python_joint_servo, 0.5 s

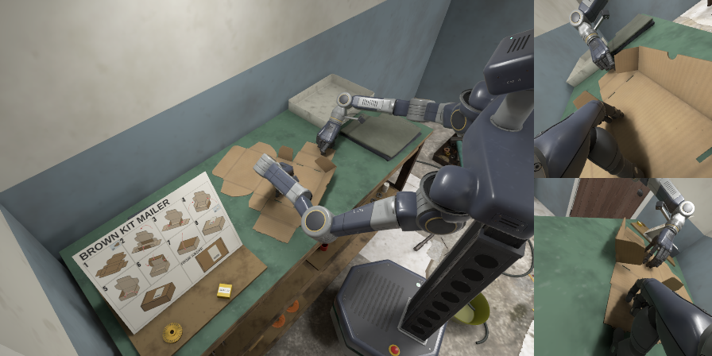R joints 45 60 -77 54 100 -76 -87, 537 -221 829, 1 8 -100, 7 99 8, 31, tips 16 15 107, 16 78 108, 7 43 75, -10 40 66, -21 39 60. L joints 18 63 -68 43 93 -71 -76, 587 66 845, 1 -2 -100, -2 100 -2, 96, tips 15 11 123, 21 -99 126, 3 -106 124, -12 -103 122, -28 -102 103. Torso joints 594. Base. Camera 158 822 1840, 38 -56 -74, -83 -55 -1
right.servo_j([0.786, 1.040, -1.338, 0.940, 1.742, -1.330, -1.522])
right.gripper.move(0.031)
right.move_thumb(0.016, 0.015, 0.107)
right.move_index(0.016, 0.078, 0.108)
right.move_middle(0.007, 0.043, 0.075)
right.move_ring(-0.010, 0.040, 0.066)
right.move_little(-0.021, 0.039, 0.060)
left.servo_j([0.318, 1.098, -1.193, 0.752, 1.627, -1.234, -1.322])
left.gripper.move(0.096)
left.move_thumb(0.015, 0.011, 0.123)
left.move_index(0.021, -0.099, 0.126)
left.move_middle(0.003, -0.106, 0.124)
left.move_ring(-0.012, -0.103, 0.122)
left.move_little(-0.028, -0.102, 0.103)
torso.move(0.594)
base.move(0.000, 0.000, 0.000)

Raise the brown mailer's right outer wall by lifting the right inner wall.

right.servo_j([0.795, 1.068, -1.332, 1.017, 1.748, -1.345, -1.440])
right.gripper.move(0.017)
right.move_thumb(0.016, 0.017, 0.106)
right.move_middle(0.006, 0.043, 0.074)
right.move_little(-0.021, 0.039, 0.059)
left.servo_j([0.305, 1.089, -1.201, 0.725, 1.622, -1.234, -1.338])
left.gripper.move(0.083)
left.move_thumb(0.015, 0.006, 0.125)
left.move_index(0.021, -0.102, 0.125)
left.move_middle(0.004, -0.103, 0.125)
left.move_ring(-0.013, -0.103, 0.122)
